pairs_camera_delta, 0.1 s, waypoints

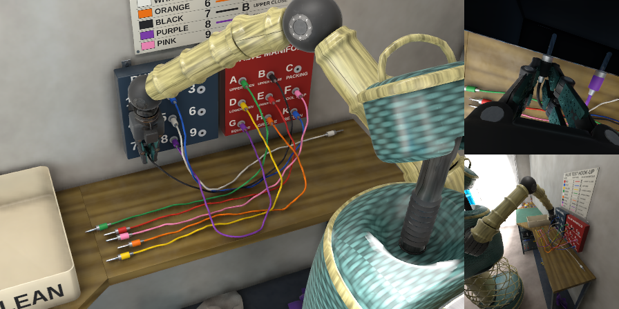R -230 -7 1681, -9 63 78, 93 -23 29, 14. Base. Camera 2007, 1 -77 -64

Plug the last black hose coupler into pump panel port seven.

position x=+0 y=-3 z=+0 rotation rx=+1.2 ry=+0.0 rz=+0.2 grip=-14 | base forward=-1 left=+0 turn_left=+0.0
